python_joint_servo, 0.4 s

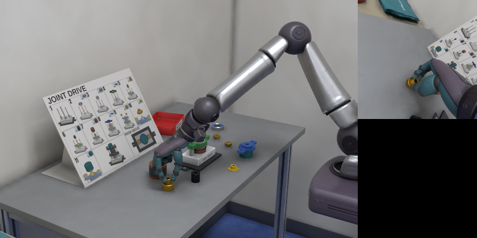R joints 7 40 53 100 -69 28 48, 526 304 42, 0 0 -100, 82 57 0, 11, tips 15 33 124, 24 58 126, 6 60 125, -10 43 56, -22 42 50. Torso joints 601. Base. Camera -253 1469 749, 50 -79 -35, -84 -54 0
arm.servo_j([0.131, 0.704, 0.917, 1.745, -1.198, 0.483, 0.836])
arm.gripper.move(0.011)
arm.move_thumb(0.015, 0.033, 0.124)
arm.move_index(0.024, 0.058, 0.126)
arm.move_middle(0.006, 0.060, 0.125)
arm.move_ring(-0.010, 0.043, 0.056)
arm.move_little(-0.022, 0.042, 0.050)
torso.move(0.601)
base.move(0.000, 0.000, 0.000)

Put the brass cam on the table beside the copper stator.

arm.servo_j([0.126, 0.705, 0.909, 1.747, -1.206, 0.476, 0.845])
arm.gripper.move(0.000)
arm.move_thumb(0.017, 0.044, 0.121)
arm.move_index(0.023, 0.052, 0.124)
arm.move_middle(0.006, 0.056, 0.124)
arm.move_ring(-0.010, 0.044, 0.056)
arm.move_little(-0.021, 0.041, 0.051)
